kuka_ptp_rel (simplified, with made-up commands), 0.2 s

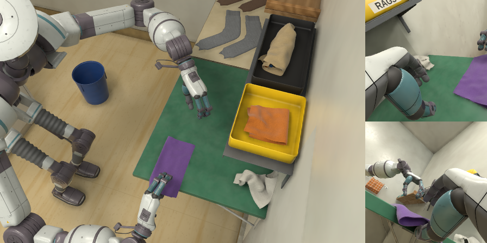R joints 56 30 -14 89 139 -65 -85, 736 -131 824, 18 93 -31, 6 30 95, 61, tips 22 17 154, 30 98 155, 6 99 154. L joints 101 58 -56 114 73 -55 18, 769 161 939, 16 -22 -96, -79 56 -26, 50, tips 21 -23 153, 30 -93 155, 6 -93 155. Torso joints 289. Base. Camera 962 -535 1918, -19 53 -83, 95 32 -1

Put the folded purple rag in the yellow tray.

R: PTP_REL {A1 0.05, A2 0.11, A3 0.12, A4 0.33, A5 -0.04, A6 0.17, A7 0.36}
L: GRIP(49.8)
